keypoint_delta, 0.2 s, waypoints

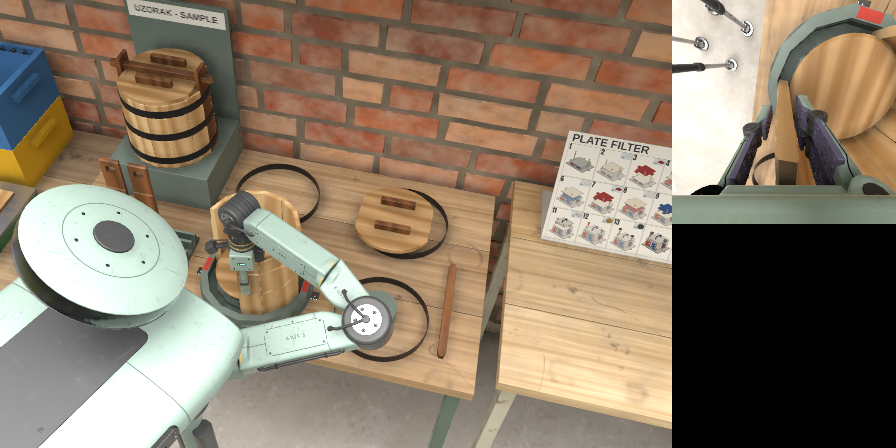R -175 1273 931, -1 100 0, 2 0 100, 29. Base. Camera 1423, 2 75 66, 100 -3 0

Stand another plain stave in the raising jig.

R500410500500500500500500500 B500500500
